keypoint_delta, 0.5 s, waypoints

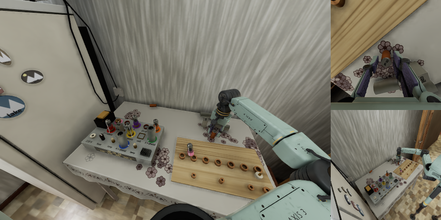R 297 513 443, 0 100 0, -65 0 76, 38. Base. Head 20 38. Camera 566, 0 62 79, 100 0 0

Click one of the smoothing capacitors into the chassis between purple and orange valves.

R500500500484500519516500481 B500500500
